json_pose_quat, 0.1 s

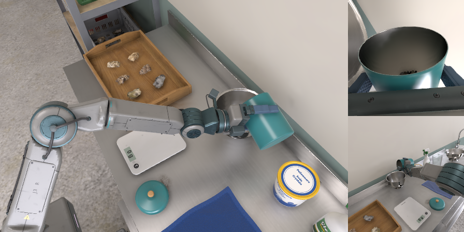R 824 6 206, 92 -36 -16, 8 -23 97, 104. Camera 408 -276 872, 23 53 -81, 87 -50 -7
{"arm": {"position": [0.824, 0.006, 0.206], "rotation": [0.499, 0.667, 0.369, 0.412], "gripper": 0.104}}

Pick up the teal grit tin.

{"arm": {"position": [0.827, 0.018, 0.206], "rotation": [0.546, 0.618, 0.433, 0.364], "gripper": 0.094}}
